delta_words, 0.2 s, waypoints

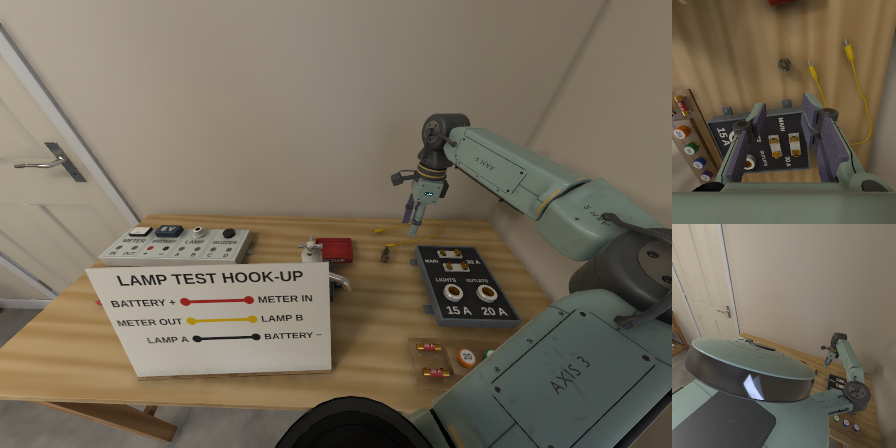R 209 393 474, -7 100 -3, 17 4 98, 46. Base. Head 10 40. Camera 547, 0 64 77, 100 0 0

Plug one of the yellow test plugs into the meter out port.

R left 4 down 7 away 15 tipnear 1 cw 13 B500500500
